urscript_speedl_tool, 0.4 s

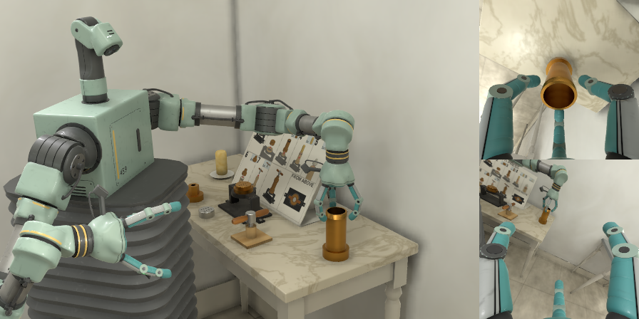R -182 524 1067, 81 21 56, 56 5 -83, 142, tips 0 -82 147, 71 41 147, -71 41 147. L 231 676 1459, -1 100 0, -4 0 100, 69, tips 0 43 146, 36 -21 146, -37 -21 146. Base. Camera 807, -1 33 94, 100 4 0

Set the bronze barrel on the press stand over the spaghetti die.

speedl(in_tool([0.000, 0.000, 0.000, 0.00, 0.00, 0.00]), a=5) # right
rq_move(0) # right
set_thumb([0.000, 0.000, 0.000]) # right
set_index([0.000, 0.000, 0.000]) # right
set_middle([0.000, 0.000, 0.000]) # right
speedl(in_tool([-0.001, 0.000, 0.031, 0.00, 0.00, 0.00]), a=5) # left
rq_move(131) # left
set_thumb([0.000, 0.000, 0.000]) # left
set_index([0.000, 0.000, 0.000]) # left
set_middle([0.000, 0.000, 0.000]) # left
set_base([0.000, 0.000, 0.000])
